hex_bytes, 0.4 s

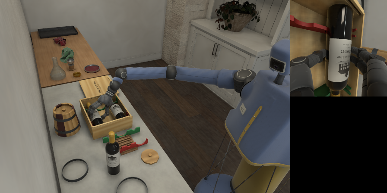R -303 1024 1145, -47 70 -53, -64 -69 -33, 68, tips 0 -47 177, 15 43 178, -15 43 178. Base. Camera 1101, 3 59 81, 100 -5 0

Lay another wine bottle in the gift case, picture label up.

7E579787D800800800A65800800800800800800800800800800800800
